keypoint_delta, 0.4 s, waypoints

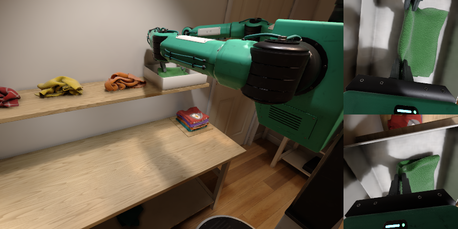R 90 306 1157, -10 99 -5, 52 1 -85, 7. L -30 310 1086, 25 95 16, 51 1 -86, 9. Base. Camera 757, 3 51 86, 100 -7 0

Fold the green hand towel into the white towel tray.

R503500496502499496497499504 L503500495498499505503499498 B502500500
